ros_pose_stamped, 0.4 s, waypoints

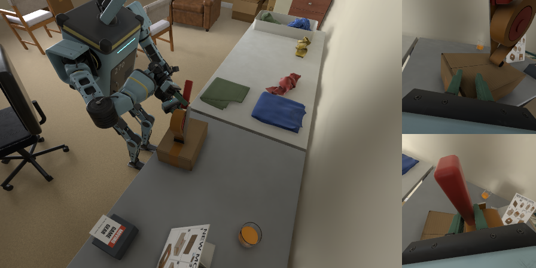R 570 -211 284, 87 -32 -38, 0 -77 64, 22. L 517 -153 116, 82 -54 -18, -55 -83 1, 31. Base. Camera 837 -845 905, -18 60 -78, 95 32 3
right_pose: {position: {x: 0.5703, y: -0.2113, z: 0.2843}, orientation: {x: 0.812, y: 0.171, z: 0.473, w: 0.296}}
right_gripper: {position: 0.0218}
left_pose: {position: {x: 0.5171, y: -0.1535, z: 0.1162}, orientation: {x: 0.736, y: -0.216, z: 0.613, w: 0.190}}
left_gripper: {position: 0.0311}
base: {forward: 0.0000, left: 0.0000, turn_left: 0.000}

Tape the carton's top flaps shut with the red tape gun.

right_pose: {position: {x: 0.5722, y: -0.1645, z: 0.2754}, orientation: {x: 0.811, y: 0.177, z: 0.468, w: 0.303}}
right_gripper: {position: 0.0000}
left_pose: {position: {x: 0.5183, y: -0.1532, z: 0.1065}, orientation: {x: 0.745, y: -0.217, z: 0.602, w: 0.188}}
base: {forward: 0.0000, left: 0.0001, turn_left: 0.000}
